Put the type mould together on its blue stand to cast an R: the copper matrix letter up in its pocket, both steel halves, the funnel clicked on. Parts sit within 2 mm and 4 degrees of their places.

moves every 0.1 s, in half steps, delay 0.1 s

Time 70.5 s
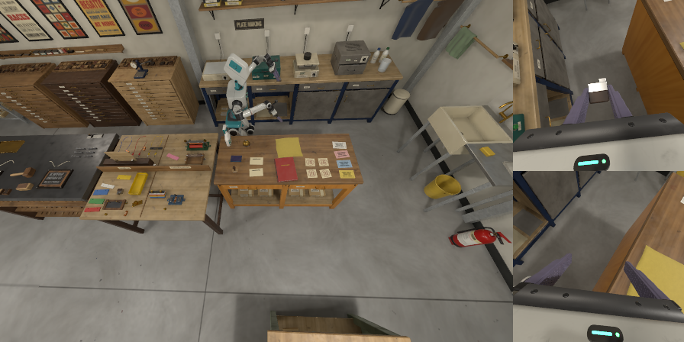C560 R543857624548586520539500408128e442799574 L548817734550586492484500401044e483797799

B559500500
B556500500
B553500500
B549500499
B546500499
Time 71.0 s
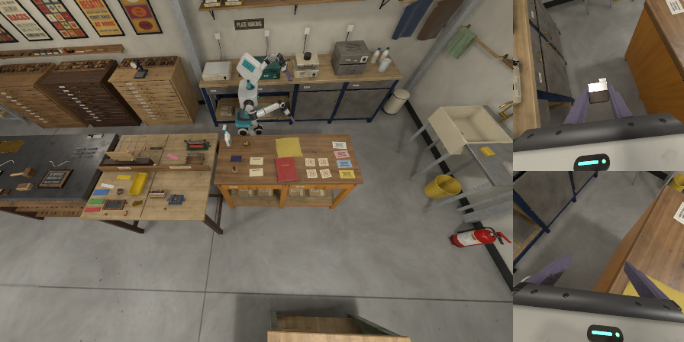C560 R575857623547586520539500408128e474799573 L579817733550586492484500401044e515797798

B542500500
B539500500
B535500500
B530500500
B525500500
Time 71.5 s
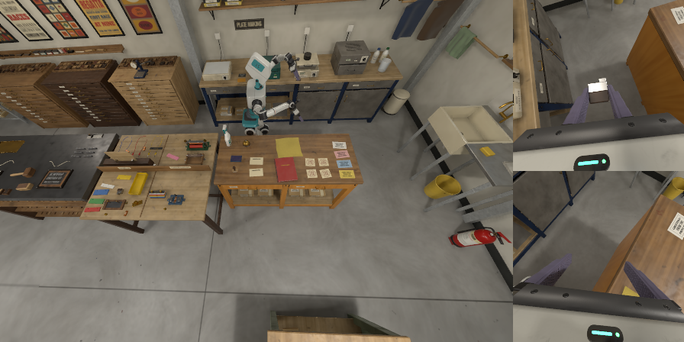C560 R595857622547586520539500408128e496799572 L599817732550586492483500401044e538797797

B521500500
B517500500
B513500500
B508500500
hold
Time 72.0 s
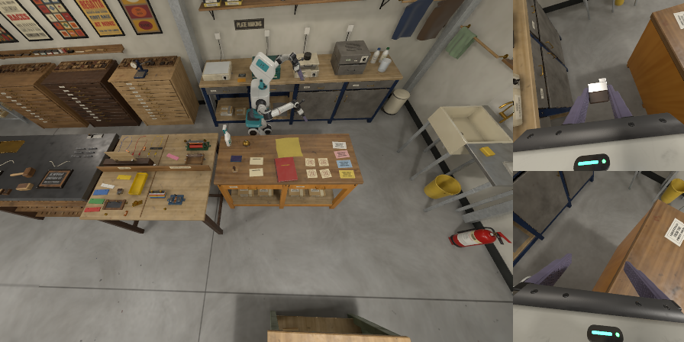C560 R606857622547586520539500408128e507799572 L611817732550586492483500401044e549797797

B503500500
B507500500
B513500500
B518500500
B524500500
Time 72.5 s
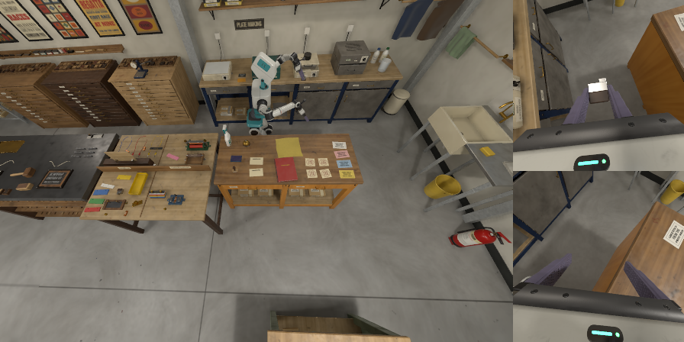C560 R610857622548586520539500408128e511799572 L615817732550586492483500401044e553797797

B529500500
B534500500
B538500500
B543500501
B547500501
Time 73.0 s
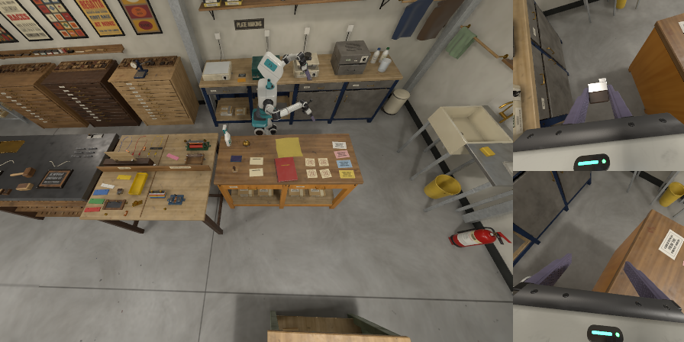C560 R628857621548585520539500408128e528799571 L633817731550586492483500401044e569797796

B551500500
B555500500
B558500501
B561500501
B564500500
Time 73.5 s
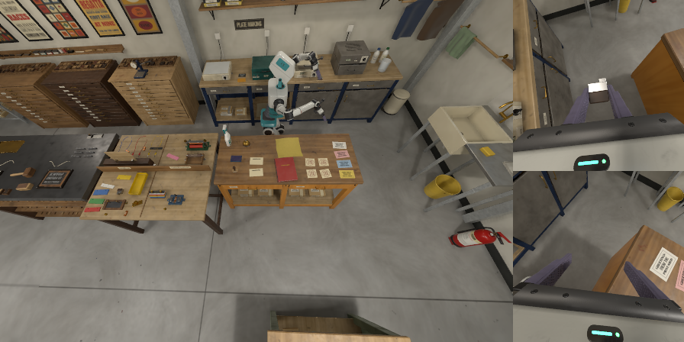C560 R658857621548586521540500408128e557799571 L663817731550586492484500401044e598797796

B567500500
B569500501
B571500501
B572500500
B573500500
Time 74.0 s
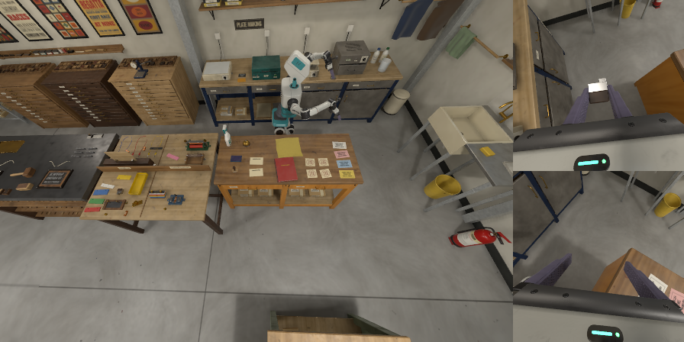C560 R696857620548586521540500408128e594799570 L700817730550586492484500401044e635797795

B573500501
B573500501
B573500501
B572500500
B571500500
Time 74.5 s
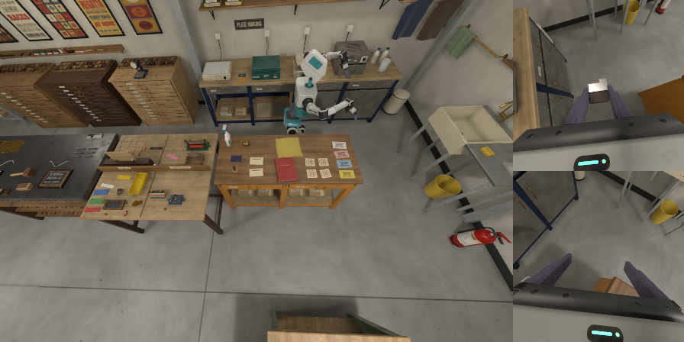C560 R737857620547586521540500408128e635799569 L741817730550586492484500401044e675797794

B569500501
B567500501
B565500500
B563500500
B560500501
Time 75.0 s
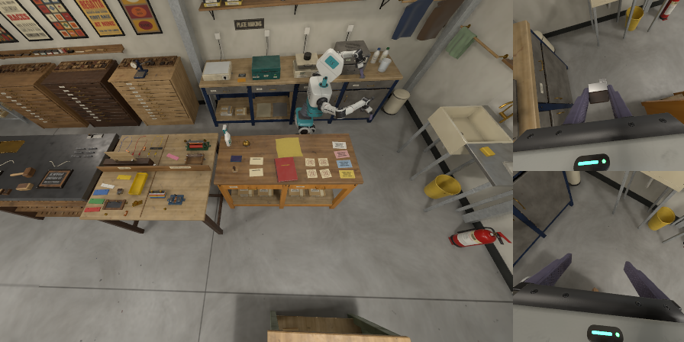C560 R774857619547586521540500408128e673799568 L778817729550586492484500401044e713797793

B556500501
B552500500
B548500500
B544500500
B540500501
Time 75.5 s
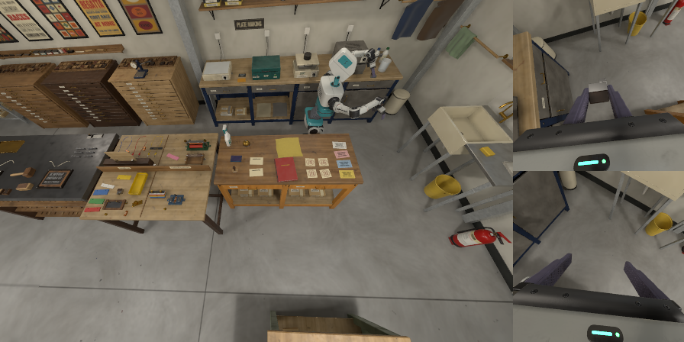C560 R804857618547586521540500408128e704799567 L808817729550586492484500401044e743797793

B535500501
B530500500
B525500500
B520500500
B515500500
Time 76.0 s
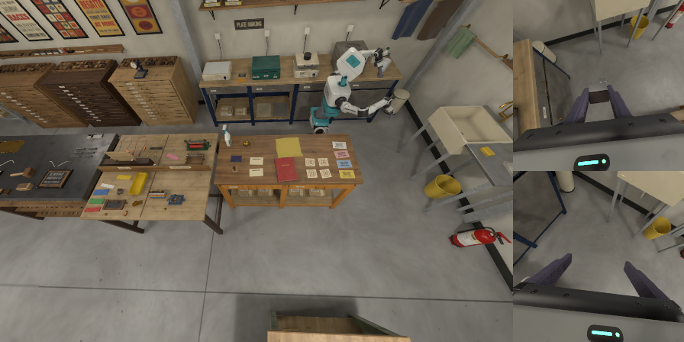C560 R821857618547586521540500408128e722799567 L825817728550586492485500401044e761797793

B509500500
hold
hold
hold
hold
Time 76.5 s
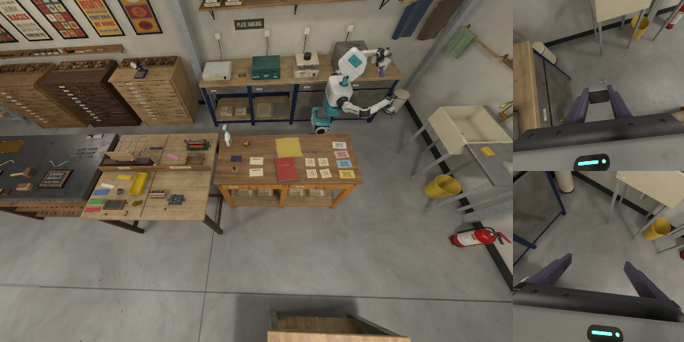C560 R824857618547586521540500408128e727799567 L828817728550586492485500401044e766797792

hold
B501500499
B505500495
B512500489
B519500482
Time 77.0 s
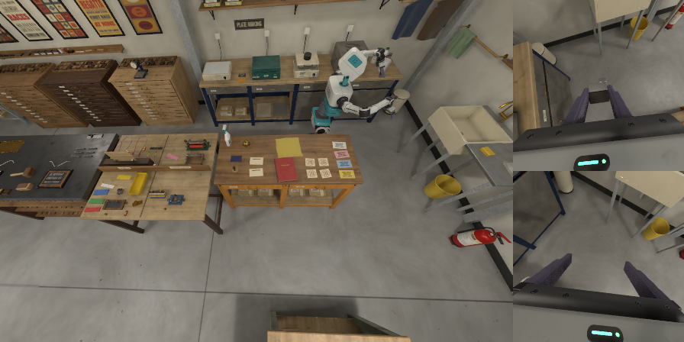C560 R824857617548585520539500408128e727799567 L829817727550586492484500401044e767797792

B525499476
R500500498 B530499470
L499498496 B536499465
B541499460
B547498455
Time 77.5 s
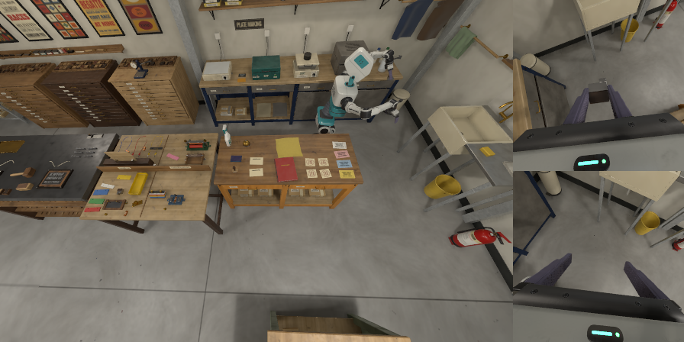C560 R831857602550585515529500404128e728800564 L848817711549586486473500404044e791797784

R500502498 B552497450
B556497445
B559497442
B562497439
B565496436
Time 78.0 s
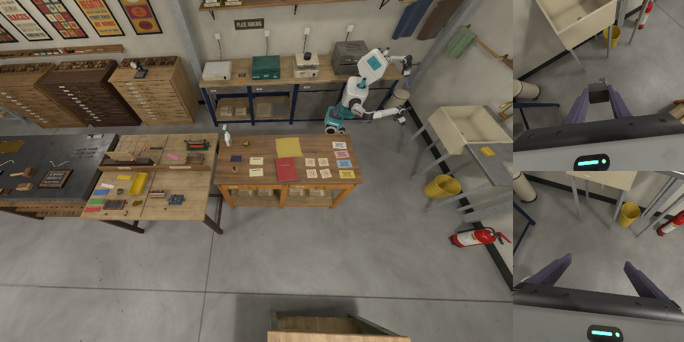C560 R840857573552585505509500400128e731800556 L879817676545586477454500411044e835797760

B568496433
L499498496 B570495432
B571495431
B572495430
R498500499 B572496429
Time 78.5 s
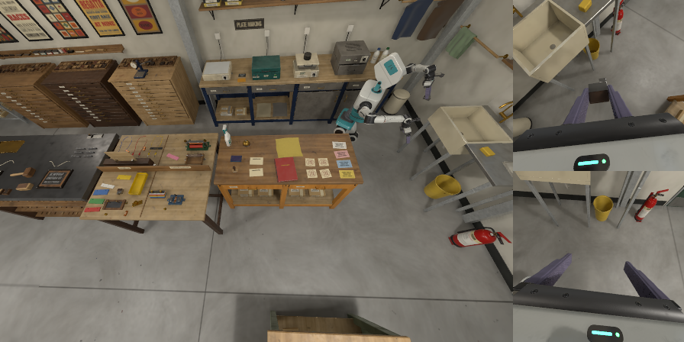C560 R842857535551585491483500401128e732800547 L906817624538586466432500426044e885797717

B571496430
L498496500 B570495431
B569495433
B567496435
B564497438
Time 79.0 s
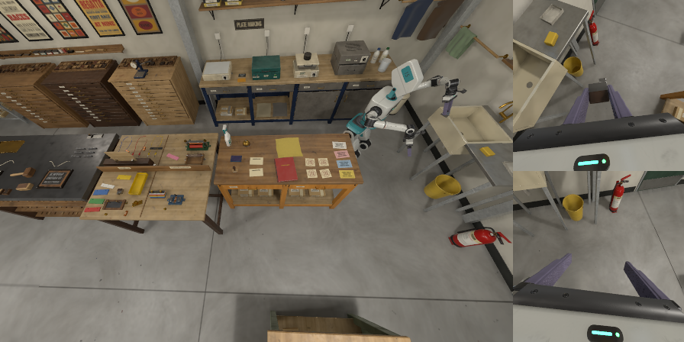C560 R833857496547585478458500409128e731800537 L918817566527586457415500447044e923797660

B560497441
L499496502 B557497444
B553497448
R500500500 B548498453
B543498458
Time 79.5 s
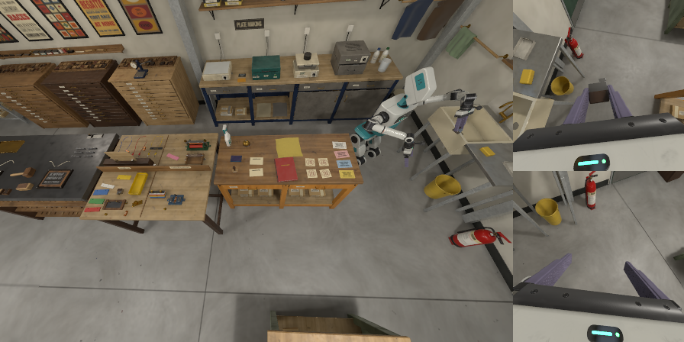C560 R819857467541586469439500421128e727800529 L917818517517586452406500466044e943797607

B538499463
R500498502 B532499468
L501496504 B526499474
B520500480
B514500487
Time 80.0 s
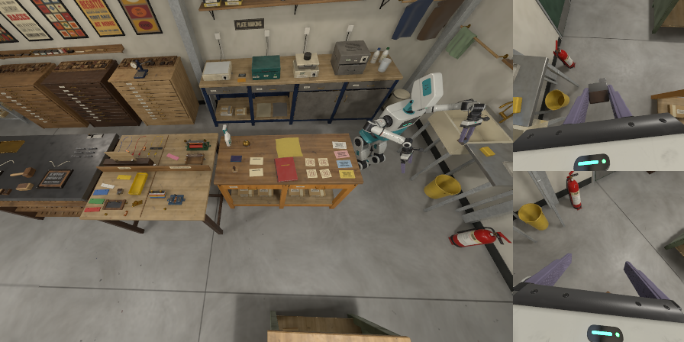C560 R808857452537586464430500429128e725800525 L912817490511586451402500478044e948797573

R502500501 L501496504 B508500493
B503500497
B505500497
B511500494
B517500491
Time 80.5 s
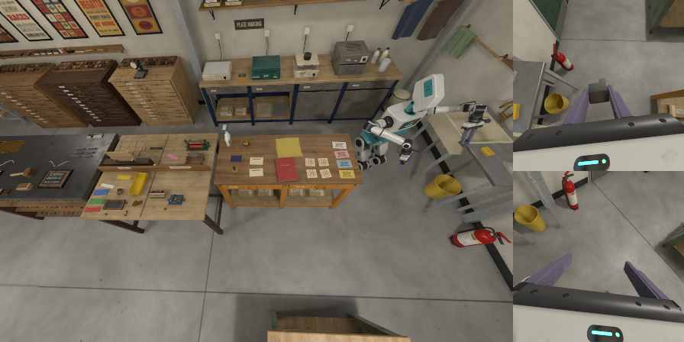C560 R806857450536585463428500431128e725799523 L911817485510586450402500480044e950797565

B523500488
B530500484
B536499481
B540499478
R498500499 L498498499 B545499476
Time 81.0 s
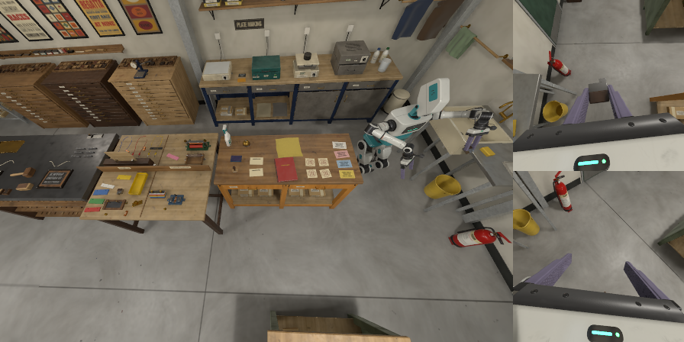C560 R803857436534585461424500435128e725799516 L909817465507586449401500486044e952797546

B549499473
B554499471
B558498469
B561498467
B564498465
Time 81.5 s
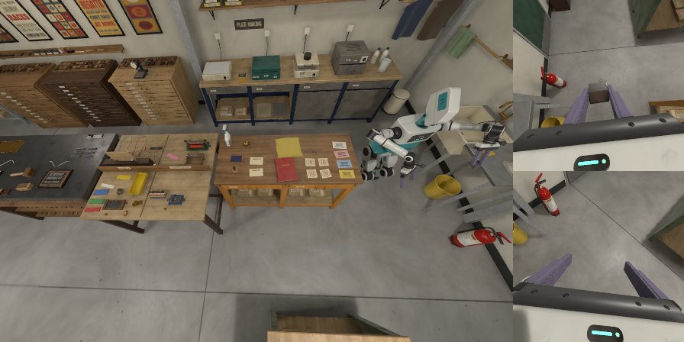C560 R793857413529585457417500444128e725799501 L902817429502586449400500497044e954797507

L498498500 B567498464
B569497463
R498502500 B570497462
B572498461
B572498461
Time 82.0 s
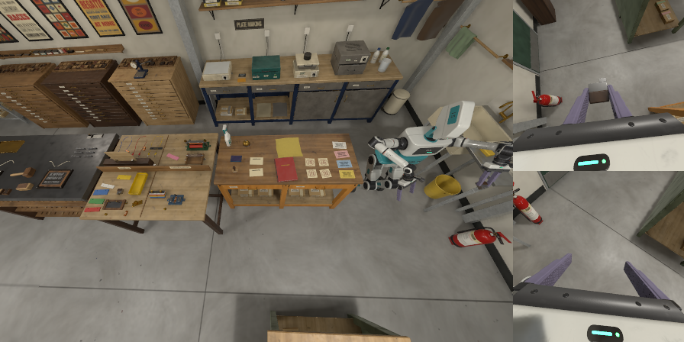C560 R778857384523586454410500456128e723800481 L888817385494586449401500511044e950797455

B572497461
B572497461
B571497461
B569498462
B567498464
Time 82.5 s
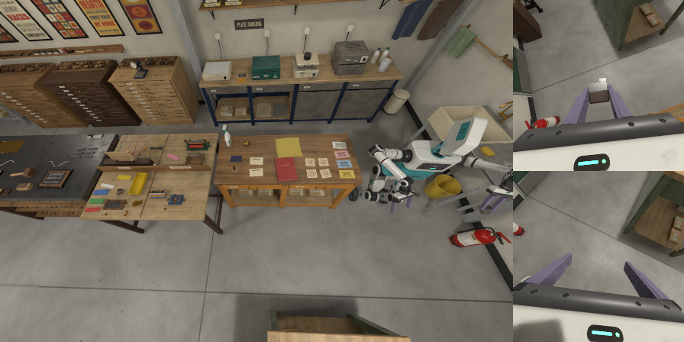C560 R757857356516586451405500470128e717800461 L866817341487586451403500526044e938797400

B565498465
B562498466
B559498468
B555498471
B551499473
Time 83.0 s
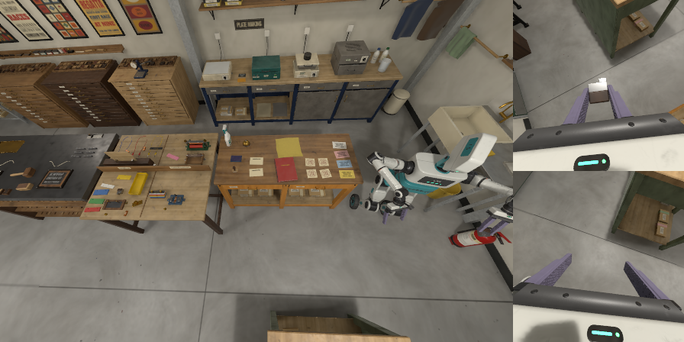C560 R736857335509586449402500483128e710800443 L842817305481586453408500538044e921797354

B546499475
R502498501 B541499478
B535499481
B530500483
R502498500 L503496503 B525500486
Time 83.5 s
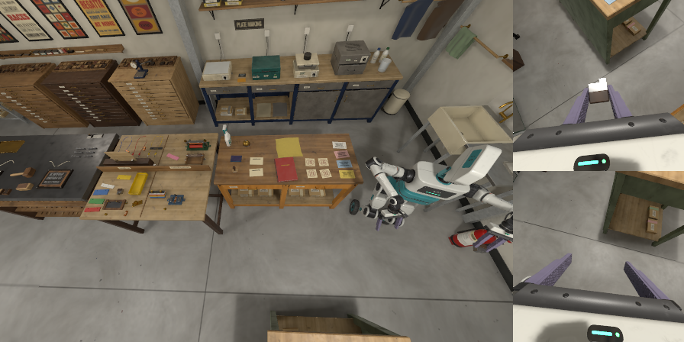C560 R720857322505586449400500491128e703800432 L823817283477586455411500546044e905797324

B519500490
L502496501 B512500493
B506500496
B504500497
B507500492
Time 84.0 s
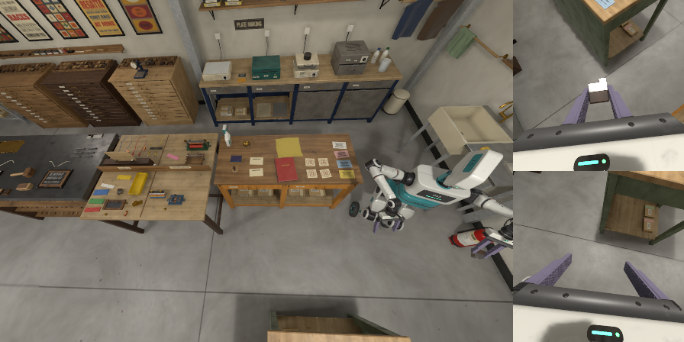C560 R715857318503586448400500494128e701799427 L817817277475586456413500549044e899797313

B515500482
B524499472
R496504501 L496500499 B532499463
L496500499 B539499454
B545498446
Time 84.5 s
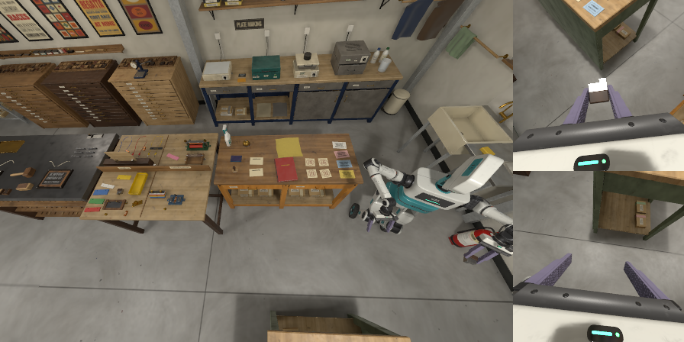C560 R701857320498585448400500504128e699799429 L799817268471586458418500557044e887797298

R498500500 B551497440
L496498501 B556497434
B560496429
B563495425
B565495422
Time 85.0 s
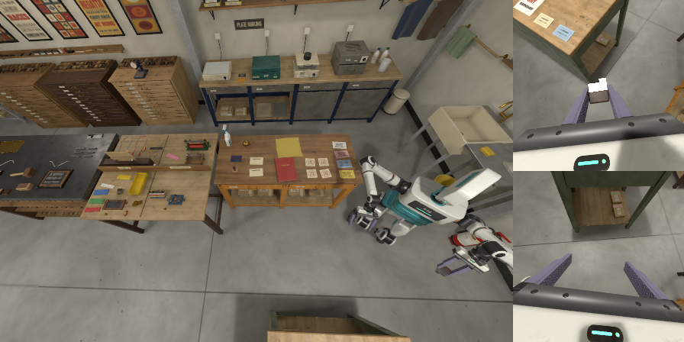C560 R668857328485585450404500529128e693800435 L750817254461586467435500576044e844797263

R499500502 B566495421
B566495420
L500496502 B566495421
B564496423
B561496427
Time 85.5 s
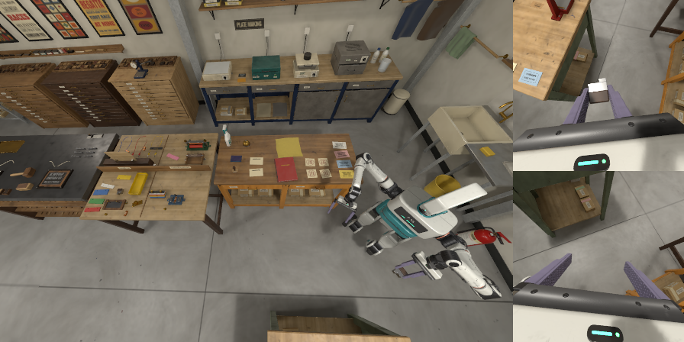C560 R632857349471585457417500556128e688800443 L688817253453586480460500592044e781797234

B558496431
B553497437
R500500500 B548497443
B542498450
B535499458
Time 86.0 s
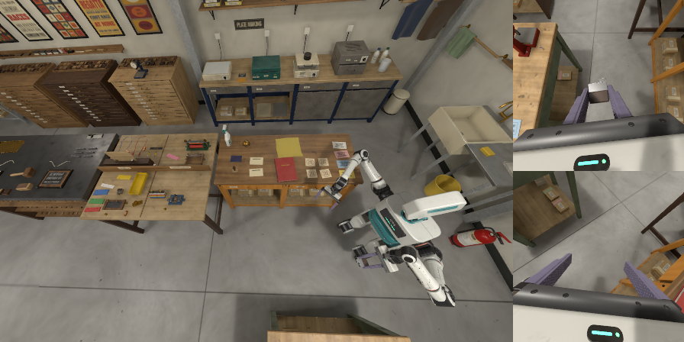C560 R609857373462586465433500574128e686800451 L639817267450586492484500599044e723797225

R502500500 L504496499 B527499467
B520499476
B512500486
R501498498 L504496499 B504500495
hold
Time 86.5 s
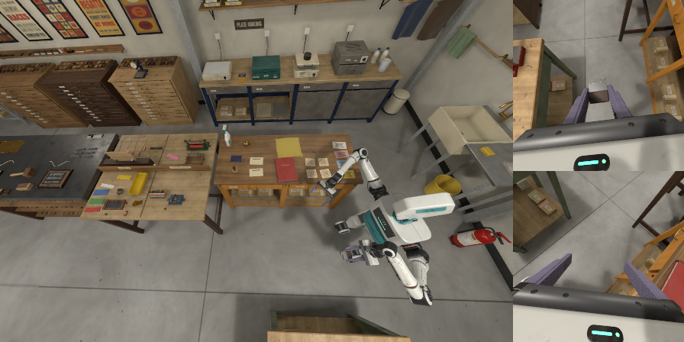C560 R601858384458586469441500581128e686800455 L621818276449586497494500600044e696797226

hold
hold
hold
hold
hold
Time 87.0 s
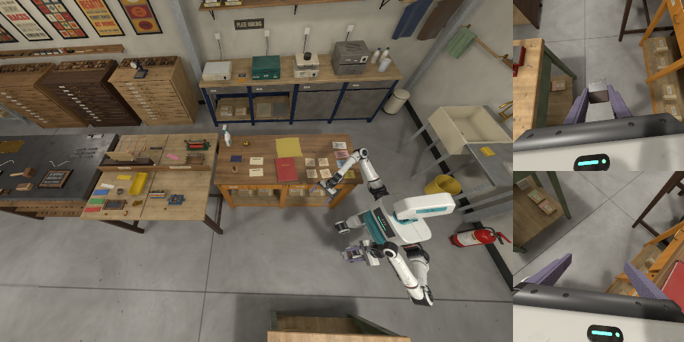C560 R602857383458586469441500581128e686799454 L622817275449586497494500600044e697797226

hold
B502500500
B505500500
B509500500
B512500501
B515500501
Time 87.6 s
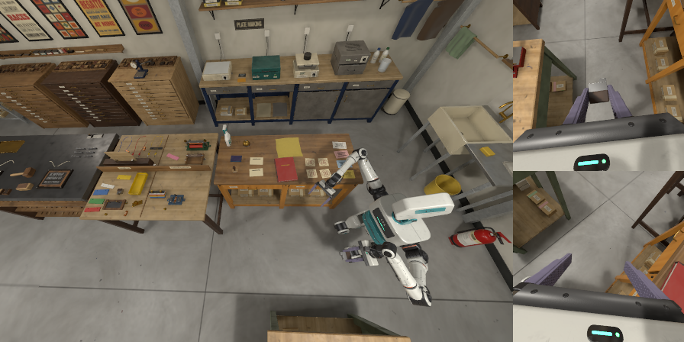C560 R599857383458586469441500581128e684799454 L620817275449586497494500600044e695797226

B519500501
B522500501
B525500501
B528500501
B532500501
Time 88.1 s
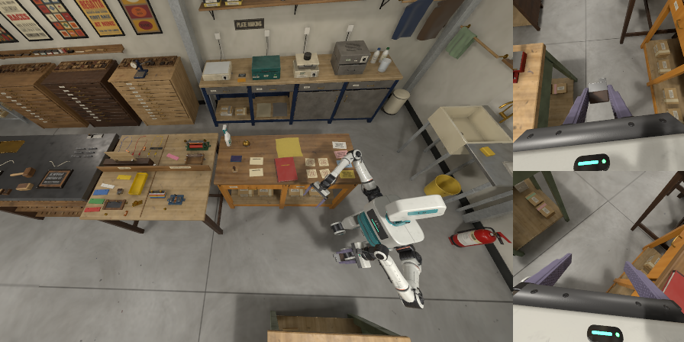C560 R587857380458586469440500580128e673799452 L608817272449586496493500600044e684797223

B535500501
B537500501
B540500502
B543500502
B546500502
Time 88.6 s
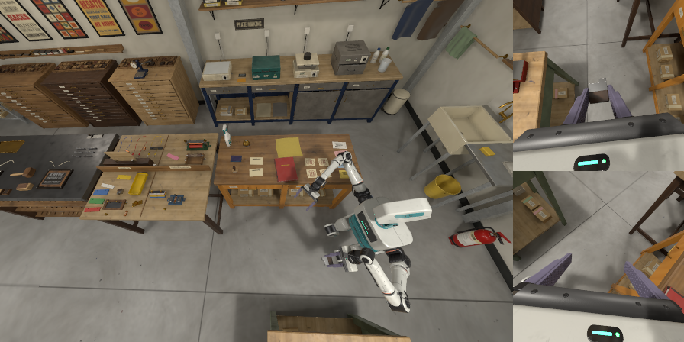C560 R567857375459585469440500580128e653799447 L589817267449586496493500600044e666797219

B549500502
B551500502
B554500502
B556500502
B558500502
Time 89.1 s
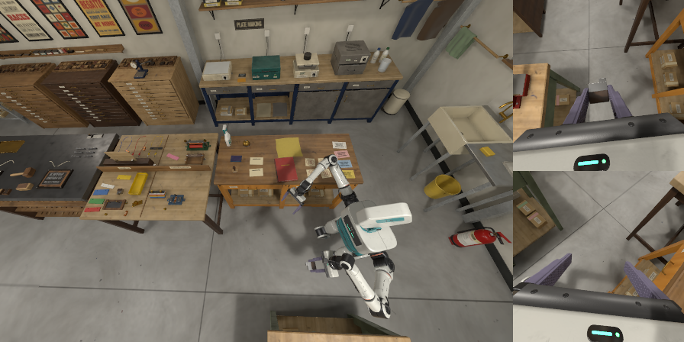C560 R539857368459586469439500580128e625799441 L562817260449586496492500600044e640797213

B560500502
B562500502
B564501503
B566501503
B568500502
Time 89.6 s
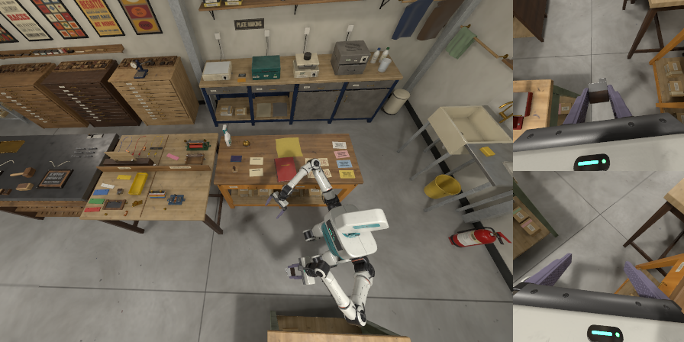C560 R505857359459586468439500579128e591799433 L529817251449586495491500600044e608797205

B569500502
B570500503
B571500503
B573500503
B574500503
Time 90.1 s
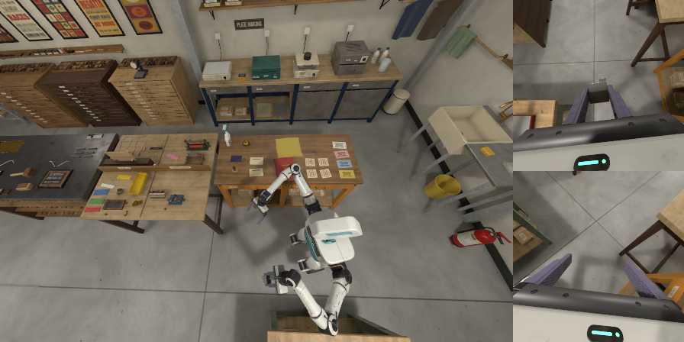C560 R467857348459586468438500578128e553799424 L492817241449586495490500599044e572797196

B574500503
B574500503
B575500503
B576500503
B576501503
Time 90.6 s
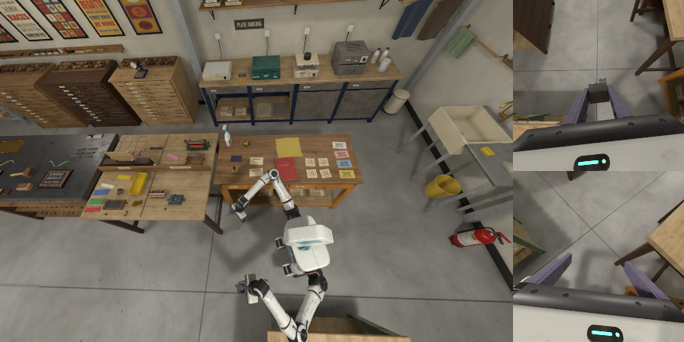C560 R427857337460586467437500578128e511799413 L453817230449586494489500599044e533797185

B575501503
B575500503
B575500502
B575500502
B574500503
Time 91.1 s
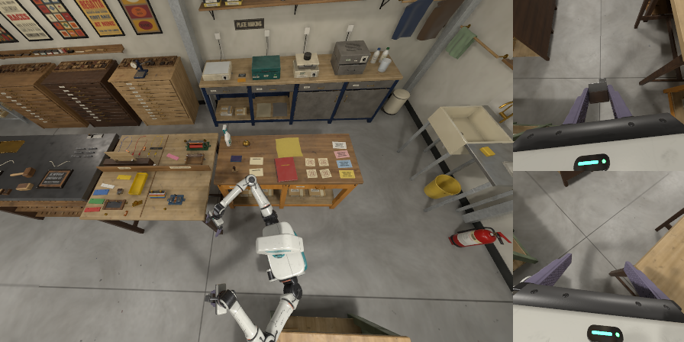C560 R386857325460586467436500577128e470799402 L413817218449586494488500599044e494797174

B573500503
B572500503
B571500503
B570500503
B568500502
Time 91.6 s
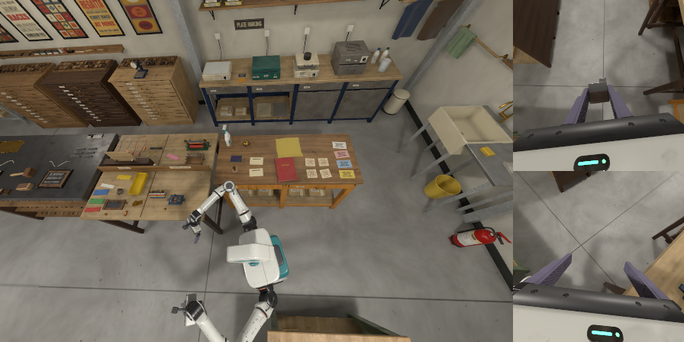C560 R347857313461586466435500576128e430799391 L375817206450586493487500599044e456797164

B567501502
B565501503
B563500503
B562500502
B560500502
